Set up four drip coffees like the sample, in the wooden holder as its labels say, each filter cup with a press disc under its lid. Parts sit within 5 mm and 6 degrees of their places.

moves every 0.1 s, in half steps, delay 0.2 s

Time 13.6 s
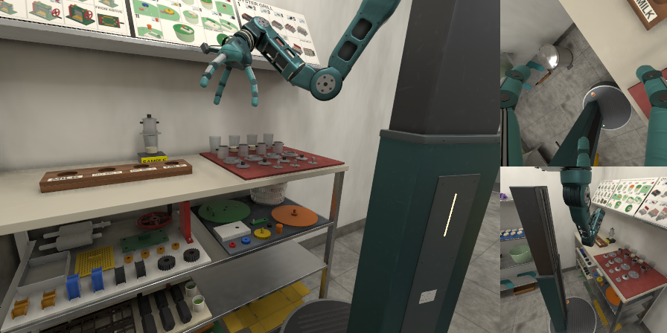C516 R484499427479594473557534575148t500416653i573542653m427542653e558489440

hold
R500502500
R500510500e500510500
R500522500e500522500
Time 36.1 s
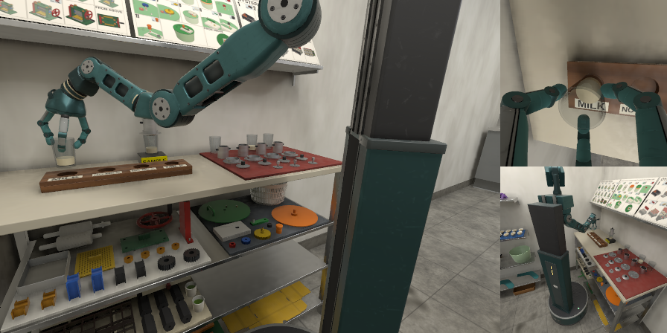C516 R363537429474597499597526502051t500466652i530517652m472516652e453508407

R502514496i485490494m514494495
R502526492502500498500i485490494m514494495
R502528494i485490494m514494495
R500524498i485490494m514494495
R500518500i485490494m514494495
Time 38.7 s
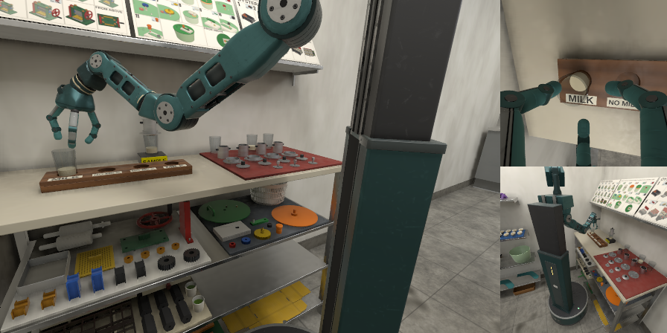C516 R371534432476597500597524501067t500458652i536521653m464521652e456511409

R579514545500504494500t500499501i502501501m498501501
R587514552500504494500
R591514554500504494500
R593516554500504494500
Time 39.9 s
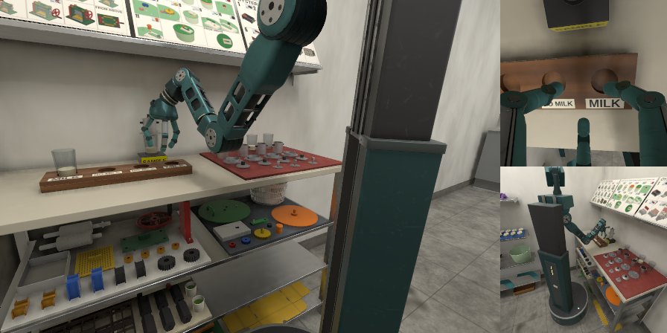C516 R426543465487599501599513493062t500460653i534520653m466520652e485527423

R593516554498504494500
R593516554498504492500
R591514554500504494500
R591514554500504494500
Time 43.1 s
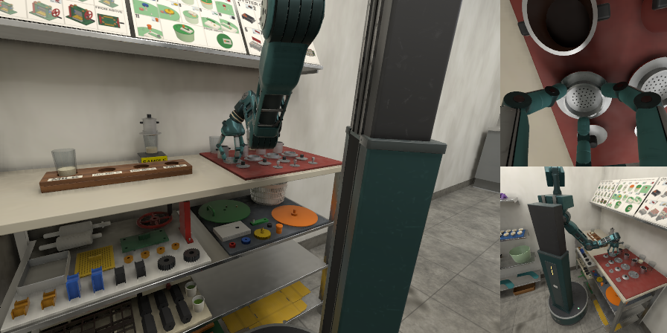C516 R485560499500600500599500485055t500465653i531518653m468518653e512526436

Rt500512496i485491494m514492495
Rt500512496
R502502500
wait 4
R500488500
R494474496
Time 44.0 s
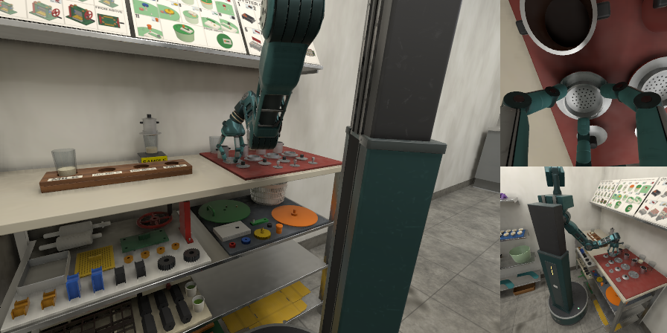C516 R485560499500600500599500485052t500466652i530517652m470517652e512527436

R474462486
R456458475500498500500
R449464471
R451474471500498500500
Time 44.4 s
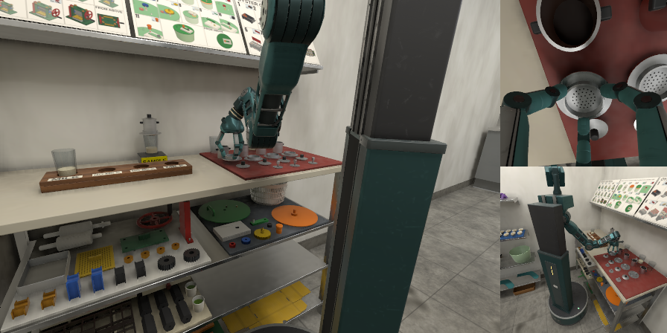C516 R483555498500600500599500485052t500466652i530517652m470517652e511526436

R447478471500498500500
R441478467500498500500
R425474457500496500500
R413472450
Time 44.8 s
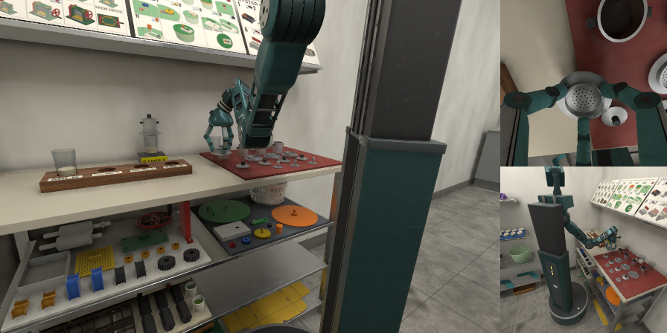C516 R472549491500600500599500487052t500466652i530517652m470517652e505526435

R407472446500496500500
R407476446
R405478446500496502500
R407480446498496502500
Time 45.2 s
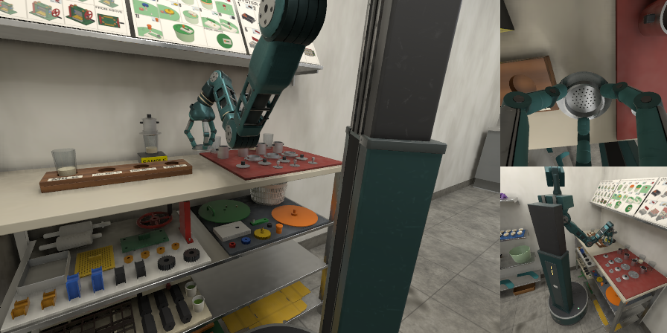C516 R454543481500600500599500489052t500466652i530517652m470517652e495525432

R405480446498496500500
R405482446500496500500
R405484446500496500500
R405484446500496502500
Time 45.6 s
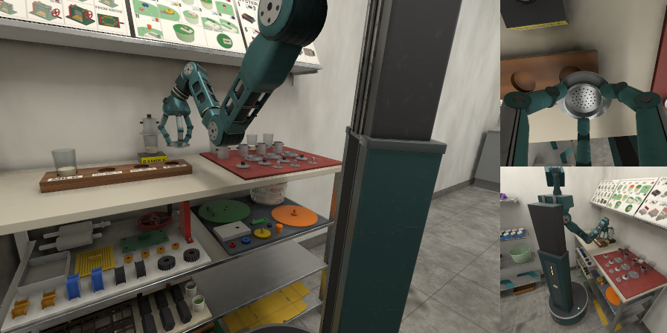C516 R434539469500600499600500492052t500466652i530517652m470517652e483523428

R407486446500496502500
R407486446500496502500
R405488446500496500500
R405488446502496500500
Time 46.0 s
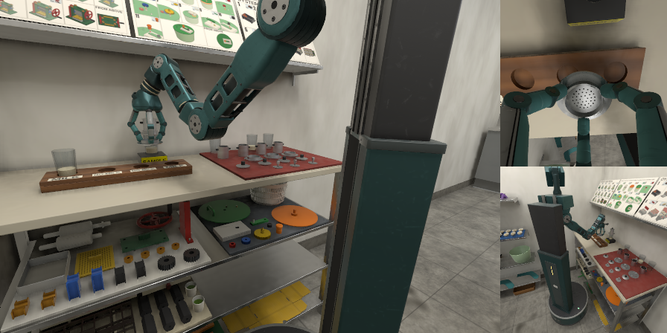C516 R413535457500600499600500495052t500466652i530517652m470517652e471518423

R405488444502496502500
R405488444500496502500
R405490446500496502500
R407492448500496502500
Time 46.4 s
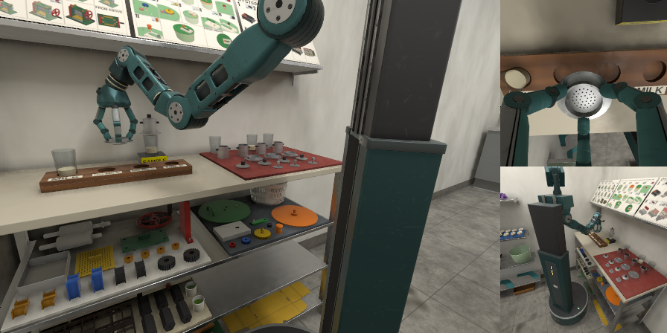C516 R392533445501600500600499498052t500466652i530517652m470517652e459509417

R413492450500496502500
R423492455
R439494467500498502500
R458496479
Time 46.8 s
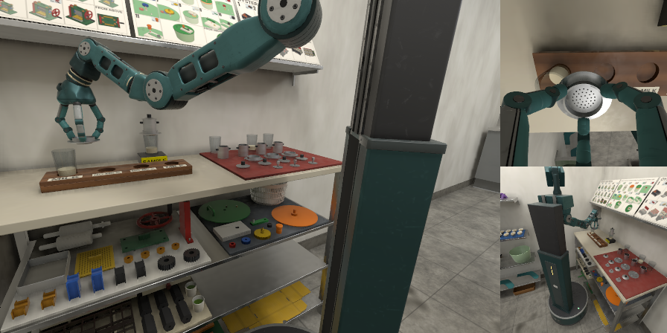C516 R372531434501600499600499501052t500466652i530517652m470517652e447496411

R478498490i486491495
hold
hold
hold
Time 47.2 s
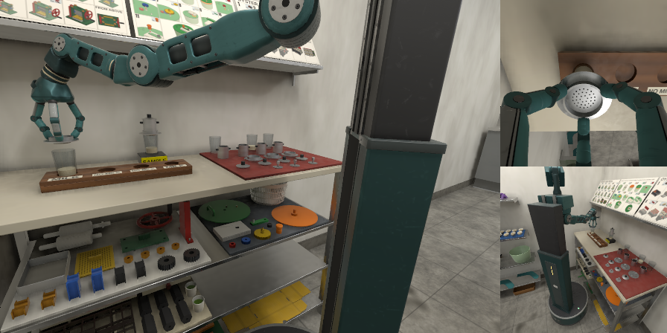C516 R363530428501600499600499502052t500466652i530517652m470517652e442484408

hold
hold
Ri486491495
Ri486491495
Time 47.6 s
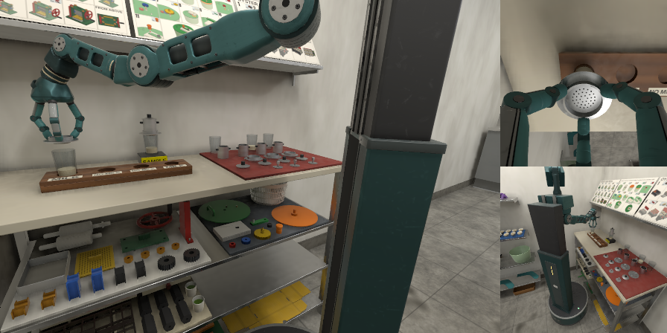C516 R363530428500600499600500502052t500466652i530517652m470517652e442484408

Ri486491495
Ri486491495
Ri486491495
Ri486491495
R500506502i487491495
R500518502t500512496i487491495
R500524502i486490495
R500524502i486490495
R500518500i486490495
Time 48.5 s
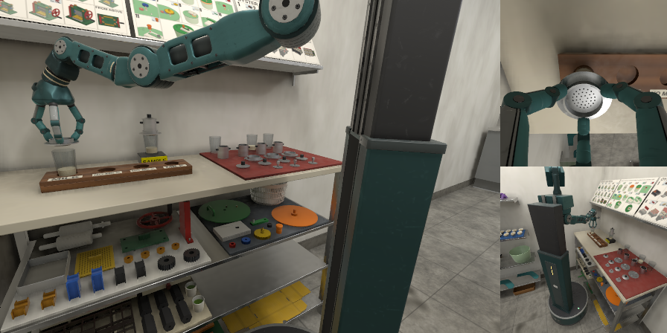C516 R363533428500600499600500502052t500466652i530517652m470517652e442485408

R500516500i487490495
R500512500t500506498i493495498m507496498
R500508500t500499500i499500500m501500500
Ri501500500m499500500
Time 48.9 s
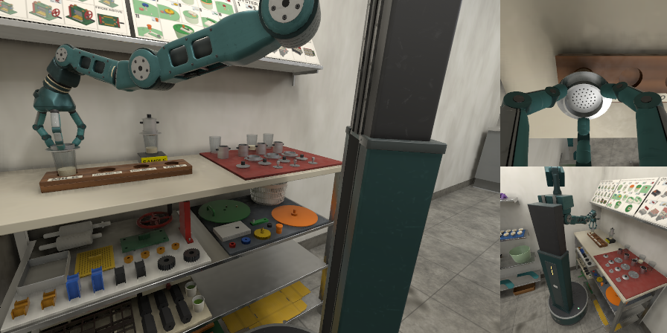C516 R363537429500600499600500502052t500466652i530517652m470518652e442486408

Rt500499500i501501500m499501500
Rt500498500i502501500m498501500
Rt500497500i502501500m498501500
Rt500495500i504503500m496502500
Ri505503500
Rm498501500
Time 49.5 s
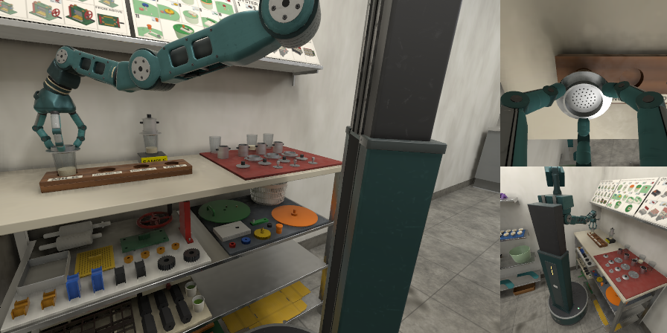C516 R363538429500600500600500502058t500463653i532519652m467519652e442486408

Ri502501500
R500492500i499500500
R500476500t500501500i499500500
R508462504t500506500i495497500m505497500
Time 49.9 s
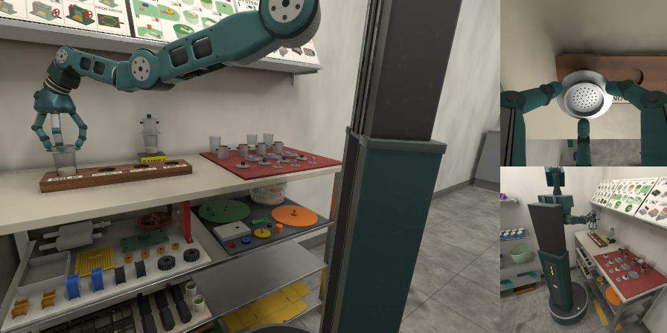C516 R363538429500600500600500502066t500459653i537521652m464521652e442486408

R524456510500504500500t500512500i490494500m510494500
R548466523500510500500t500512500i490494500m510494500
R575480537500514500500t500512500i490494500m510494500
R585494538500516500500t500512500i490494500m510494500
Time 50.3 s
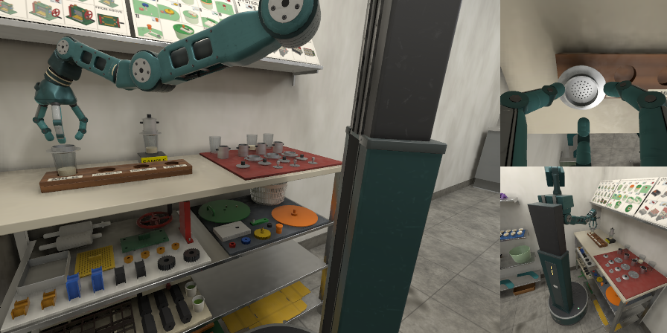C516 R365531429500600500600500501056t500465653i532519652m468518652e443488408

R577504535500514498500t500505500i490494500m509495500
R571510533500512498500t500505500i495497500m504498500
R573512533500514498500t500501500i499499500
R581514537500516498500t500506498i496498498m504498498
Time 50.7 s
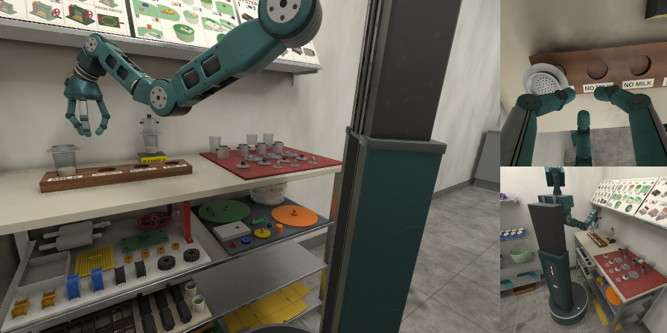C516 R381528437499600500600501491028t500479653i520512653m480511652e452503412

R591514542500518498500t500501500i498499500m502499500
R599516544498518498500t500503499i495497498m504498499
R603516544498518498500t500506498i492495496m508496497
R603516544500518498500t500499501i501500501m500500501
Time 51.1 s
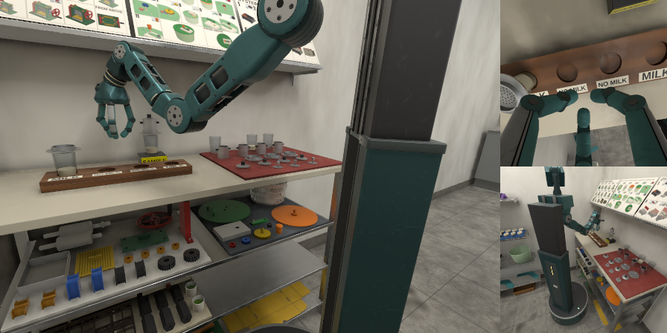C516 R398531445499600500598501479020t500483652i516509652m484509651e461514415

R603516542500520498500t500497501i503502502
R601518540500520498500
R601518540500518498500
R605516540500518498500
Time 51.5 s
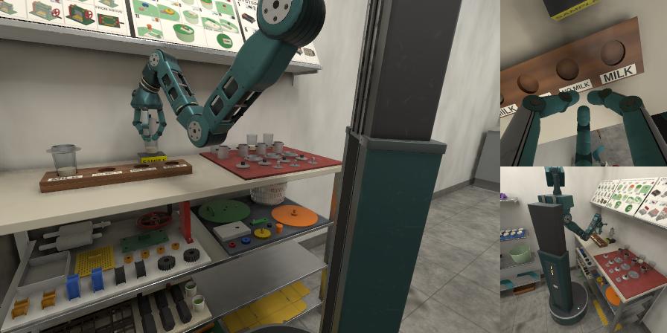C516 R423535455499600500593501464018t500482652i515509652m485509652e477525419

R605514540500518498500
R605516538500518498500
R603516536500518498500
R603516534500520498500
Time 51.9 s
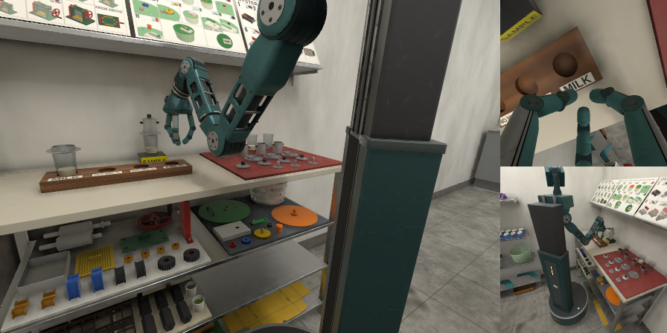C516 R443538463499600500588501453020t500481652i516509652m484509653e487530421

R605516534500520498500
R607516532500518498500
R605514530500518500500
R605516530500518500500
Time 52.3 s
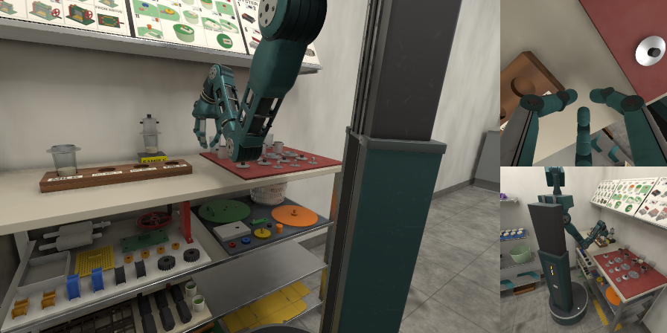C516 R469542472500600500579500439020t500481652i516509652m484509653e503534422

R605516528500518498500
R606516526500518498500
R606514526500518498500
R606514526500518500500
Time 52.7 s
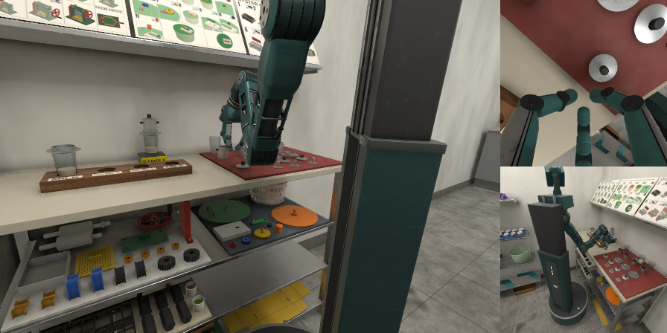C516 R489545477499600500571501430020t500481652i516509652m484509653e511536421

R608516524500518500500
R604514520500518498500
R600512516500516498500
R580510513500514498500
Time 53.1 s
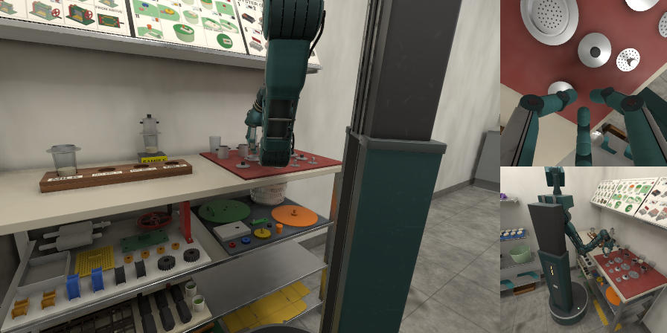C516 R512548483499600500561501421020t500481652i516509652m484509653e522537421

R556508509502510498500
R530504505
R510502502
hold
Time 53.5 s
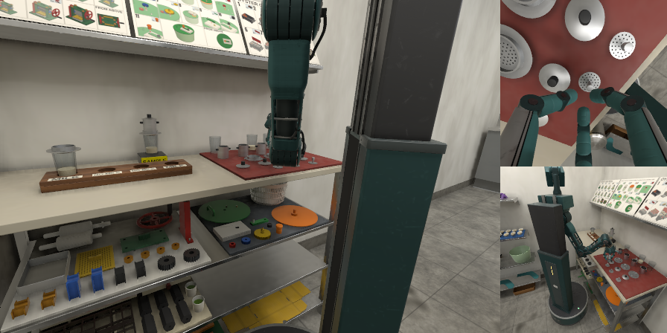C516 R530550486500600500553500415020t500481652i516509652m484509653e529536422

hold
hold
hold
R500500498
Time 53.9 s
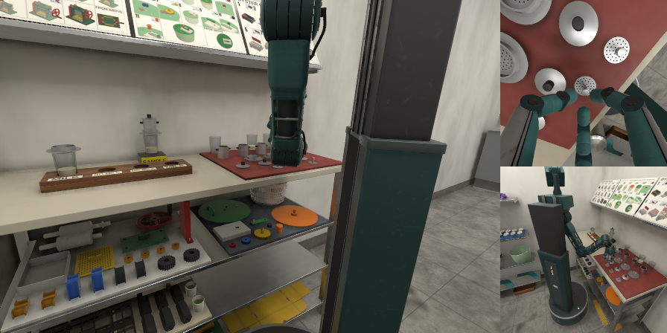C516 R531551486500600500552500415020t500481652i516509652m484509653e529536422

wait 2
R500502498
R502512498
R504524498
R502528498
R500528498
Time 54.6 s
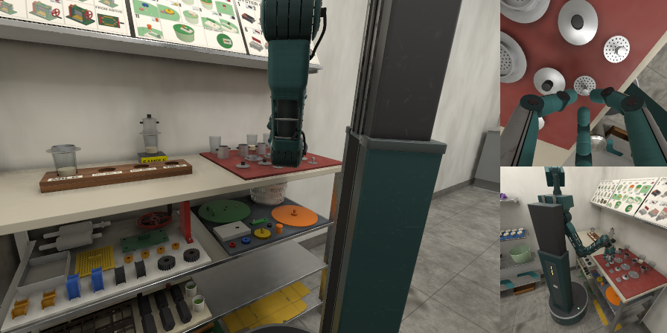C516 R532552485500600500553500415020t500481652i516509652m484509653e529536421

R500520500
R500510502t500503500i498499500m503498500
R500504500t500505500i496497500m505497500
R500504500
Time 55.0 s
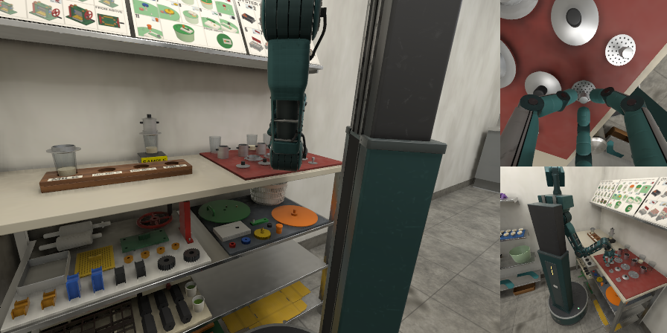C516 R532557485500600500552500415020t500481652i516509652m484509653e529538418

Rt500505500i495497500m505497500
Rt500505500i495497500m505497500
Rt500501500i499499499m502499499
Rt500504498i494496496m507496496
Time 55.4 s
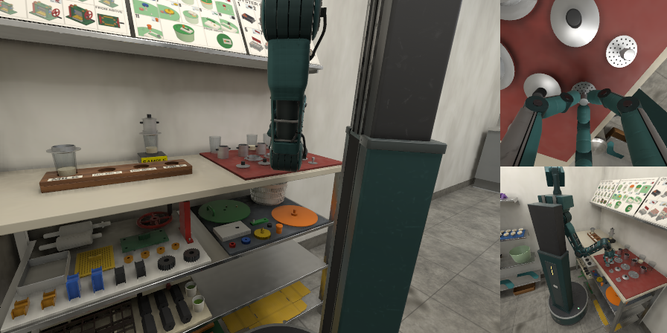C516 R532558485500600500552500415011t500486652i512507653m489507653e528538417

R500498500t500508495i489493492m512493492
R498484500t500511494i486492491m514492491
R496468502
R484454510t500509495
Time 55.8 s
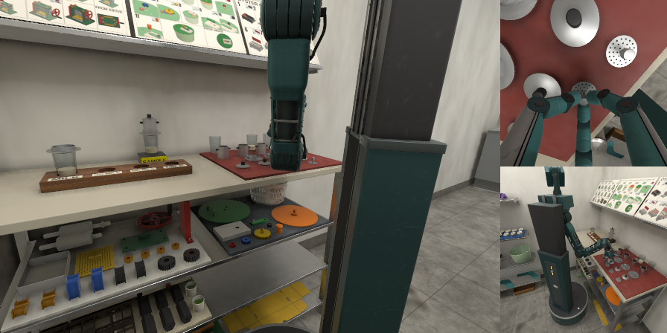C516 R532558485500600500552500415008t500487652i511506652m490506653e528538417

R468446519498498500500
R456456525498496500500
R451474529500496500500
R449484529500496500500
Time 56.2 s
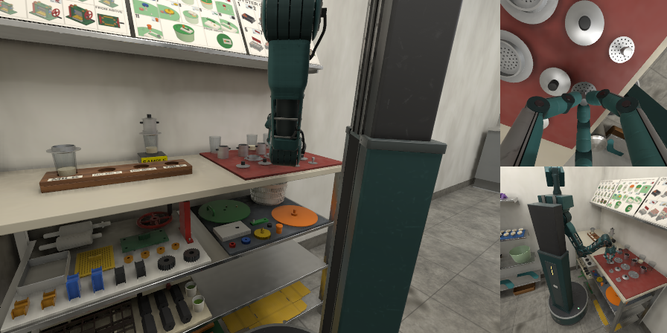C516 R528549487500600500553500415007t500488652i511506652m490506652e528535424

R447488529500496502500
R435486537500494502500
R417484547500492500500
R407482554502492500500
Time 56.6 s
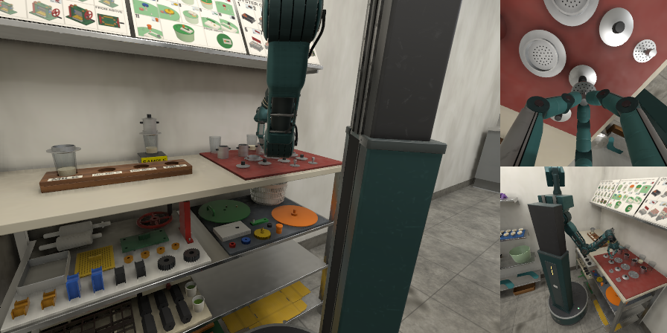C516 R517544494500600500556500417007t500488652i511506652m490506652e523531430

R405480556502492500500
R403480556502492500500
R405480554502492500500
R409482552502492502500
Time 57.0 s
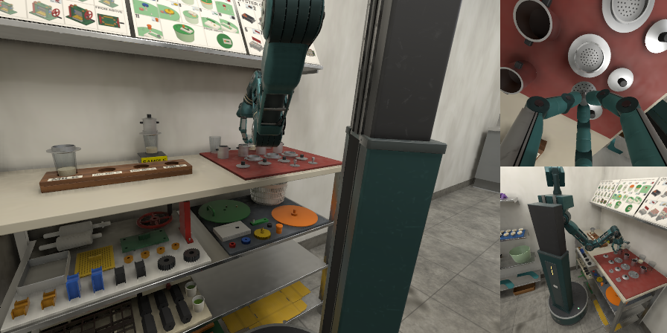C516 R498541505500600499560499420007t500488652i511506652m490506652e514524439

R417482547500492502500
R439486537
R460492525502498500500
R482496510
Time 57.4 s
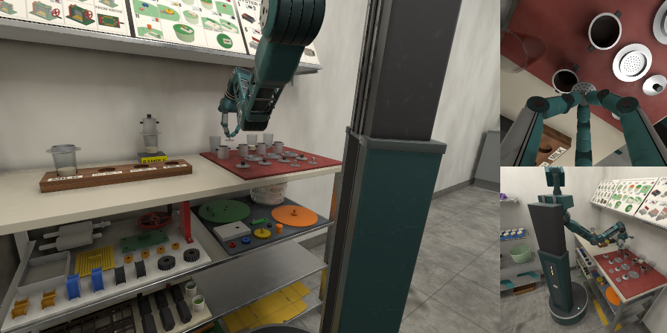C516 R478537516500600499565499424007t500488652i511506652m490506652e503512448

hold
R500500500502500502500
hold
R502504500
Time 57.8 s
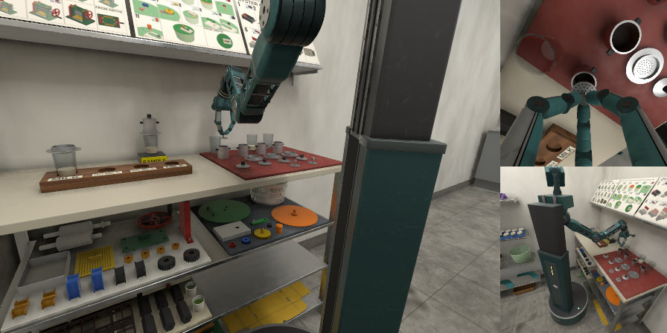C516 R473536519500600500566499425007t500488652i511506652m490506652e500508450

R502516498
R500530498
R500536498
R500536498
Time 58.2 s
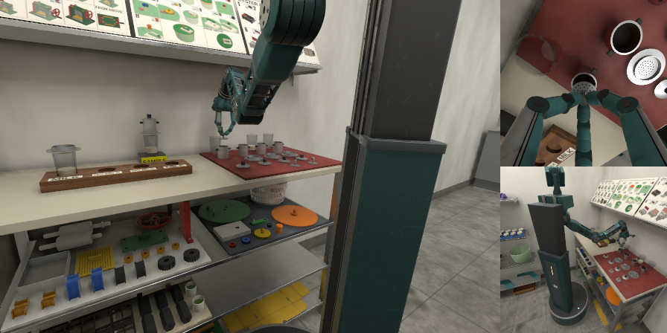C516 R473538519500600500566500425007t500488652i511506652m490506652e501510449

R500534498
R500528500
R500524500
R500520500t500507496i491494495m510494494
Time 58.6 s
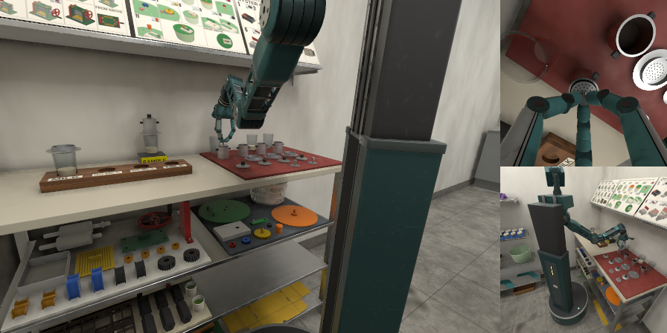C516 R473545519500600500566500425007t500488652i511506652m490506652e501513447

R500514500t500502499i497498498m504498498
R500508500t500499500i501500500m499500500
Rt500499500m499501500
Rt500498500i501501500m498501500
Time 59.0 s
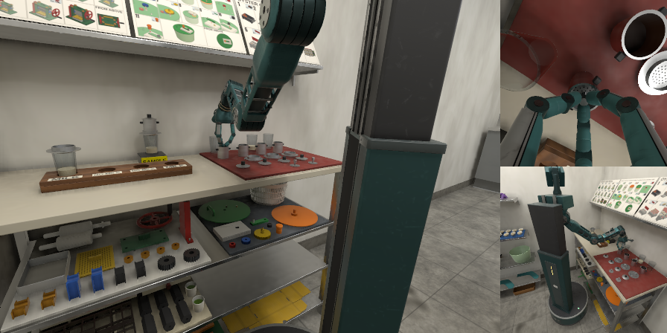C516 R473549519500600500566500425008t500487652i511506652m490506652e502514446

Rt500498500i502501500
Rt500497500m498501500
Rt500499500i502501500m497501500
R500496500i502501500
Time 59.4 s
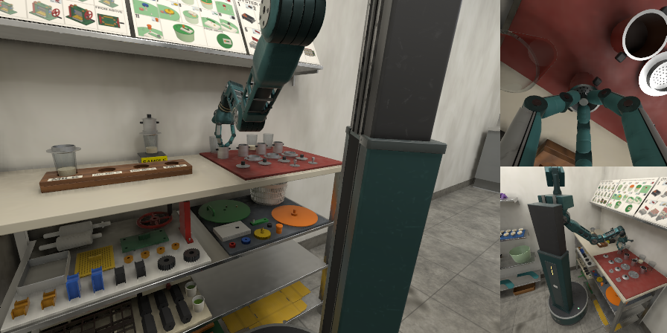C516 R473550519500600500566500425012t500485652i513507652m488507652e502514446

R500484500i502501500
R500472496t500497500i504503500m494504500
R504466492t500496500i503502500m496502500
R514472480
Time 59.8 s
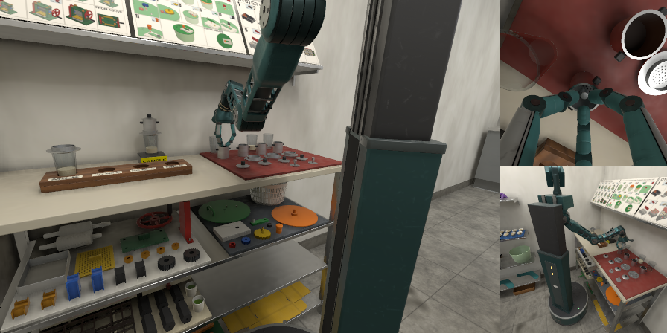C516 R473548519500600500566500425016t500484652i515508652m486508652e502514446

R525484460
R531496447
R529502453
R527506460
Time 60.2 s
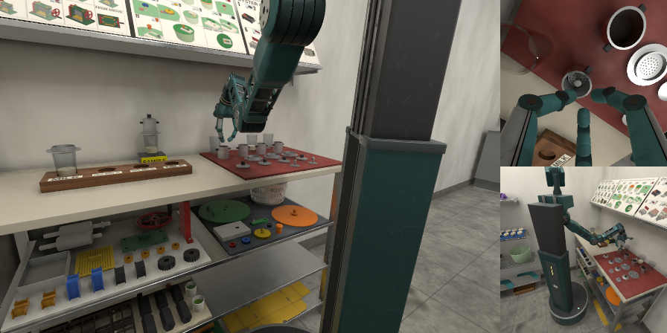C516 R476543514500600501566501425023t500480652i517510652m483510652e503516444

R531510451
R537512439
R545512427
R545510427
